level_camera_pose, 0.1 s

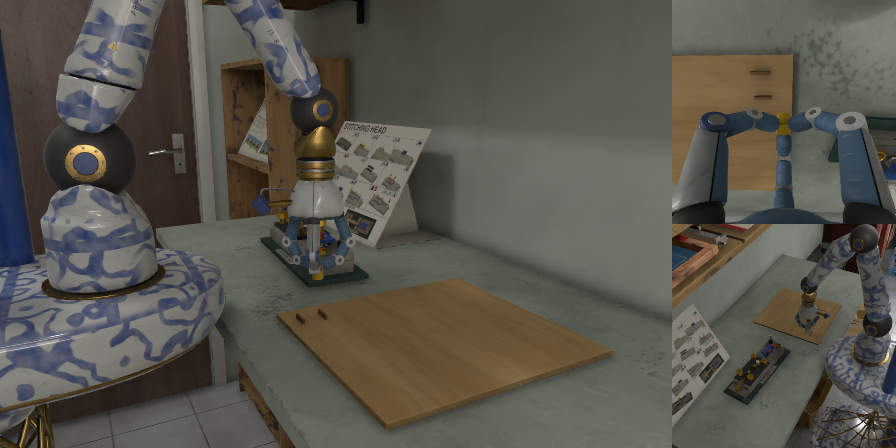R -32 278 814, 0 100 -2, 7 2 100, 13, tips 0 -14 132, 12 7 132, -13 7 131. Base. Camera 351, 0 24 97, 100 1 0
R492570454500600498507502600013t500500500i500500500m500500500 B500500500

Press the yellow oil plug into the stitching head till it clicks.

R492567467500600499491501600000t500506496i491495493m509495494
